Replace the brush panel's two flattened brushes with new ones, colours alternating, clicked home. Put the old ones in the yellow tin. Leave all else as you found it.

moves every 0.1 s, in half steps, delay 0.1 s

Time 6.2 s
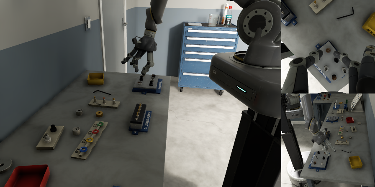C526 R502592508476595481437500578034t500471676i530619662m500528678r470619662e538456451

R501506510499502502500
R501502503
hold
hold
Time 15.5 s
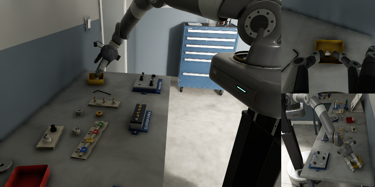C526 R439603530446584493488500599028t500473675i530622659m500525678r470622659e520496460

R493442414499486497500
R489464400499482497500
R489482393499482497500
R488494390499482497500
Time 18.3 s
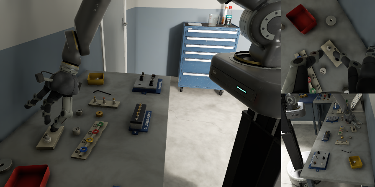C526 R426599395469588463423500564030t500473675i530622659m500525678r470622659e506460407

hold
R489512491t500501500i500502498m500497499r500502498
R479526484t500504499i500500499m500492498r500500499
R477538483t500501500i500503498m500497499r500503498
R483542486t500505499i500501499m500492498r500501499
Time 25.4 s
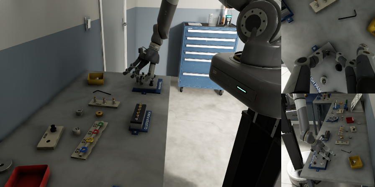C526 R501606507462587470433497575007t500484675i530602674m500514678r470596676e544470466

R502500501
hold
R500502500
R501506498
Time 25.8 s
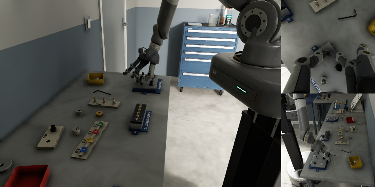C526 R501606507462587470434497575007t500484675i530602674m500514678r470596676e544470466

R501512498
R500516500
R499522497
R499526497
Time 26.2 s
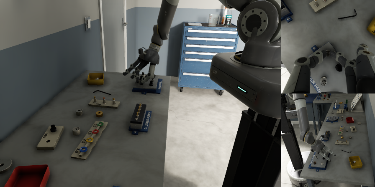C526 R501607507461587470434496575007t500484675i530602674m500514677r470596676e544471467

R501528498
R501528498
R501526498
R501518498
R503508499
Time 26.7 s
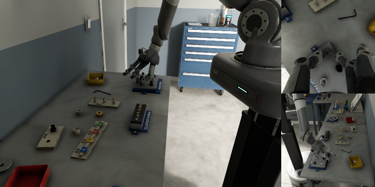C526 R501607507461587470434496575007t500483674i530602674m500513677r470596676e544471467

R503500499
R502494501
R502494501
hold
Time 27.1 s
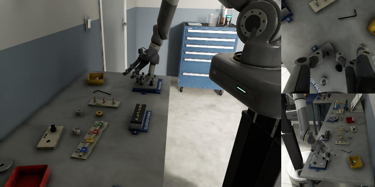C526 R501607507462587470434496575008t500483675i530602674m500514678r470596676e544471466

hold
Rt500505498i500503498m500491496
R502498501t500500499i500501500m500499500
Rt500499500m500501500
Rt500498500i500501499m500503500
Rt500497500m500504500
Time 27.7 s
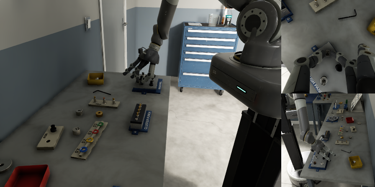C526 R501606507462587470434496575011t500481675i530602674m500515678r470596676e544470466

Rt500494500i500507496m500507500r500508496
Ri500515490r500516491
Rt500497500r500517490
R501498498i500510493r500516490
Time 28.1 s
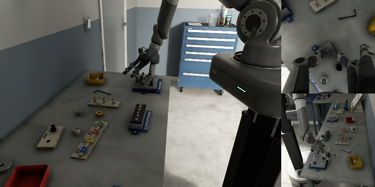C526 R502606507462587470434497575022t500477675i530609670m500521678r470603672e544470466

R501482498i500508493r500512491
R502462501500502500500t500496501i500506494m500504500r500510492
R510450510499514497500t500495501i500505496m500505500
R519448520498526495500t500495500r500504497
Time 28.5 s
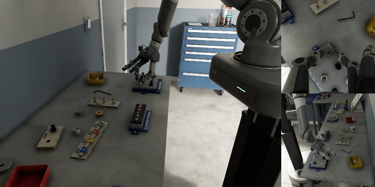C526 R502602508461587470434496575025t500475676i530617664m500524678r470620660e544467465

R525454525498532495500
R527464526500534496500i500505496
R525476525501536494500
R523484524499536493500
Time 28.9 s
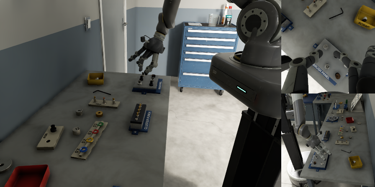C526 R507592513459589479453499588034t500471676i530622659m500527678r470625657e547459460

R524492523499536493500
R523498524499536493500
R521500523500536496500
R522500522501538494500
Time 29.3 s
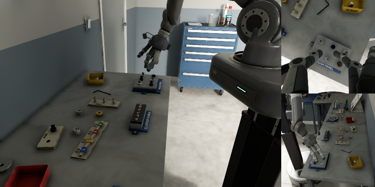C526 R512590519460591491480501598034t500470676i530624657m500528678r470625657e546456457

R522500522499536493500
R521500523501536494500
R527506526501536494500
R528512527499536493500
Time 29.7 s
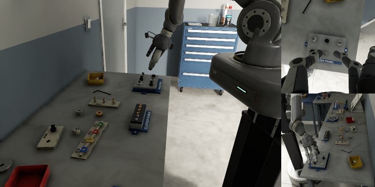C526 R517590524463593502509502600034t500470676i530624657m500528678r470625657e544455454

R528520532499534493500
R527526533501530494500
R522524526502522497500
R516516516501514498500
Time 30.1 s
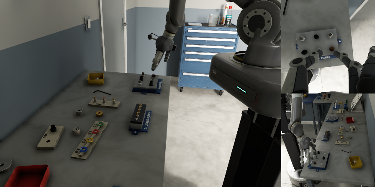C526 R524594531469594511535501594034t500470676i530624657m500528678r470625657e540458455

R510506508501508498500
R503504502
R500502500
hold
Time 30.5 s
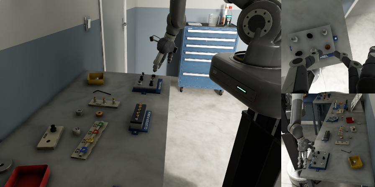C526 R526597534471595513542500591034t500470676i530624657m500528678r470625657e539460456

hold
hold
R496504503497500496500t500502500m500496499
R492508502494500490500t500505499i500497503m500490497r500498502
R486514504492500482500t500502500i500499500m500496499r500499500
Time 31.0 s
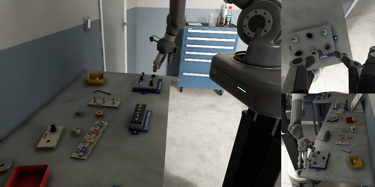C526 R526597534472595512542501591033t500471676i530624657m500527678r470625657e538461456

R481516505490500476500t500500501i500501499m500502501r500501499
R480518507490500474500t500499500i500502498
R482520508490500474500t500499500r500505496
R488528505492500482500m500502500r500503497
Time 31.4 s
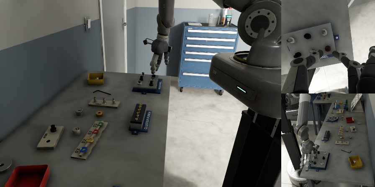C526 R523601535488599505542501591029t500472676i530624657m500524678r470622659e527470454

R495534502496500491500r500501499
R500528500
R500518500
R500508500
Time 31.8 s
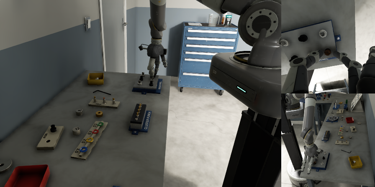C526 R521607536497600501542501591031t500472676i530624657m500526678r470625657e522479455

hold
hold
Rt500504500m500496500
hold
Rt500504500m500496500
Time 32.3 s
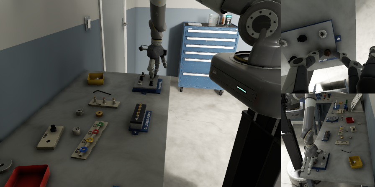C526 R521608536497600501542500591030t500472676i530624657m500526678r470625657e522480456

Rt500504500m500496500
Rt500504500m500496500
Rt500504500m500496500
Rt500504500m500496500
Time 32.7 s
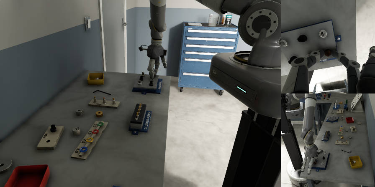C526 R521608535497600501542501591022t500476676i530624657m500520678r470625657e522480456

Rt500504500m500501500
R500504500t500506498i500499501m500490497r500499501
Rt500520491i500494505m500469484r500496504
Rt500533483i500493506m500451469r500493506
Rt500536480i500492506m500448464r500491507
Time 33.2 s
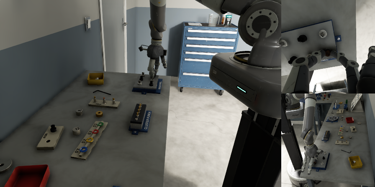C526 R521608536497600501542501591014t500479675i530621660m500517677r470623659e522480456

R500498500t500536480i500492506r500491507
R500490500i500492506r500494504
R500482500i500492505r500497502
R500474500i500492505
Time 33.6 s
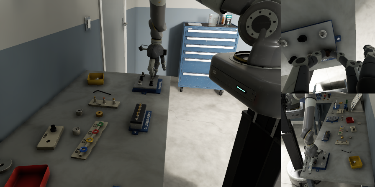C526 R521607536497600501542500591013t500480674i530612667m500516677r470607671e522479455

R500476500i500492505
R500478500i500492505
R501484498i500492504r500502498
R501490498
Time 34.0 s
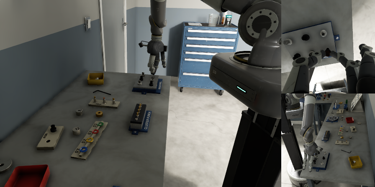C526 R521601536497600501542500591013t500480674i530602673m500516677r470605672e522476454

R500498500i500495502
hold
hold
R498482499t500531484i500497501m500454470
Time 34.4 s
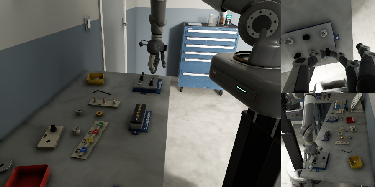C526 R521601536497600501542500591013t500480674i530596676m500516677r470602674e522476453

R491464500502498501500t500526488i500497502m500460477r500505497
R463456497503496506500t500521491i500497501m500467483e496476479
R432460494504496514500t500516494m500473488e494478478
R410470493505494516500t500514495i500500499m500476489
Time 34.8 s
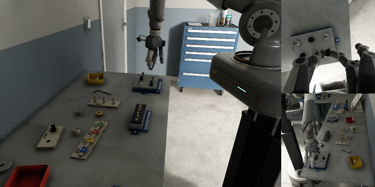C526 R515593535493600503540500592014t500480674i530593677m500517677r470604673e522472451

R401480493505492519500t500513495i500502500m500478490r500503498
R398490494507492520500t500512495i500502500m500480491r500503498
R398498494508492523500t500512496i500501500m500481492
R396502493508492523500t500511496
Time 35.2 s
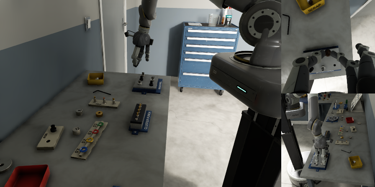C526 R493590534479597507535501594015t500479675i530594677m500517677r470605673e521469447

R398502494508492523500m500482492
R398502494508492523500t500511496m500483493
R400504495508494523500
R398512494507494520500t500510496
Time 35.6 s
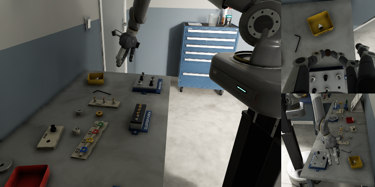C526 R469590533462592510529501596015t500479675i530594677m500517677r470605673e520470447

R400518495506494517500
R407526494506494517500
R418530495506496515500m500484493
R442524497504498509500
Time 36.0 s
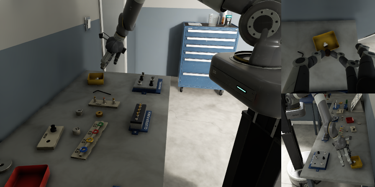C526 R448595531451586512524501597015t500479675i530594677m500517677r470605673e517477449

R465516497
R485508498501500503500
R496504500501500503500
hold
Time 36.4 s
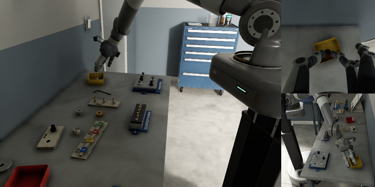C526 R441598531448584512523500597015t500479675i530594677m500517677r470605673e515483450

R500500500
hold
hold
R488508500
R477516501
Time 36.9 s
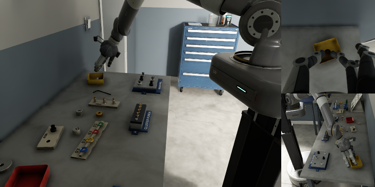C526 R440598531447584513523500597015t500479675i530594677m500517677r470605672e515483450

R470528501
R468536505
R477540503
R490540501
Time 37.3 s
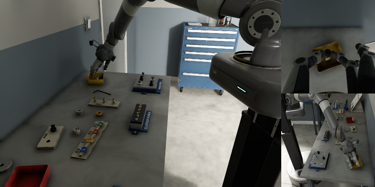C526 R434605532448584512523500597015t500479675i530594677m500517677r470605672e512492451

R497534501
R500524500t500507497m500488495
R500514500t500503499m500496498r500501499
Rt500499500m500501500r500501500
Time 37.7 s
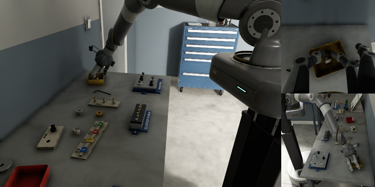C526 R433612532448584512523500597015t500479675i530594677m500517678r470605672e512498453

Rt500498500m500502500r500501500
Rt500497500m500502500
hold
Rt500498500i500502499m500502500r500501499
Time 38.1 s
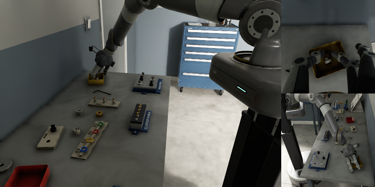C526 R433612532447584513523500597021t500476675i530594677m500520678r470605673e512498453

Rt500499500i500515492m500503500r500508494
Ri500520489r500511492
Ri500519488r500519486
Ri500515489
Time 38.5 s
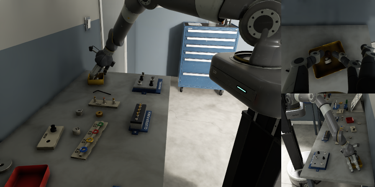C526 R433612532447584513523500597025t500475675i530611668m500523678r470607671e512498453

Ri500511491r500510492
Rt500499500r500505495
R501498498i500504497r500505496
R501482498r500505496e495490493
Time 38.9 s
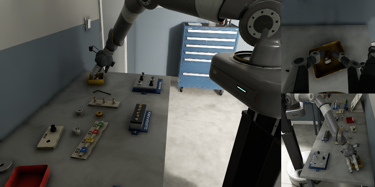C526 R433612532447584513523500597025t500475675i530623658m500523678r470618663e512498453

R499464497t500498500m500503500
R499444486r500504496
R500432470500498500500m500502500
R499432444500494500500
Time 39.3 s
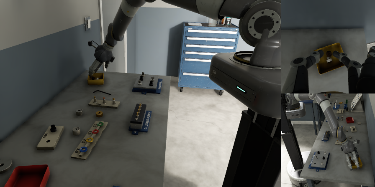C526 R433602530447584513523500597029t500473675i530625657m500525678r470623658e511492450

R497442423498492499500
R495458410499492497500
R494474403499492497500
R495490399499492497500
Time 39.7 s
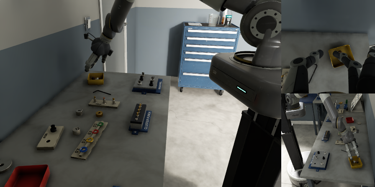C526 R432591512447584510518499598030t500473675i530625657m500526678r470625657e512475441

R495498399499490497500
R495500399499490497500
R495500399499490497500
R496500397498490499500e499470456
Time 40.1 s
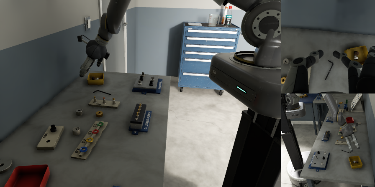C526 R431590490447585507511499599030t500473675i530625657m500526678r470625657e513464431

R496500400498492499500e501472457
R496500400499492497500e504472461
R496500400499490497500
R495500399499490497500
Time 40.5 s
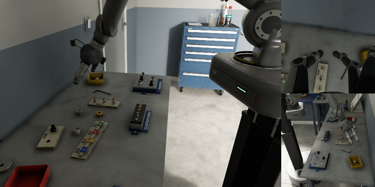C526 R430590467448585503505499600030t500473675i530625657m500526678r470625657e514457422

R495500399499492497500
R495500399498492499500
R496500400498490499500
R495502401499490497500
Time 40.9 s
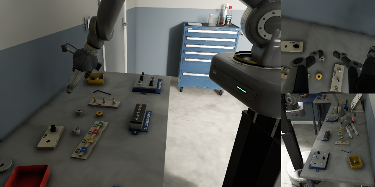C526 R429590444449586499498500600030t500473675i530625657m500526678r470625657e515452414

R495506401499492497500
R495516399498492499500
R494522403500492500500
R498532414501494498500
